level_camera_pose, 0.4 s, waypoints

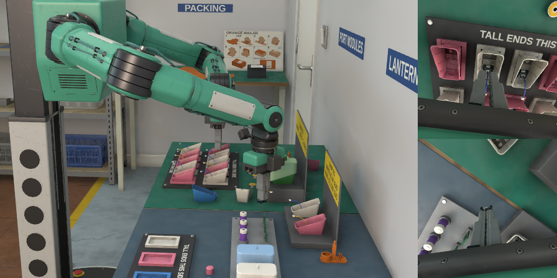R 145 524 1348, 0 100 1, 74 -1 68, 1. L 36 518 1782, 0 100 0, -9 0 -100, 7. Base. Camera 1382, 0 27 96, 100 -1 0
R536631587500600501574499568001 L509629696500600500491500400007 B500500500

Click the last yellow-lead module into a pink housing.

R529618595500600501591500542000 L521619707500600501465500406008
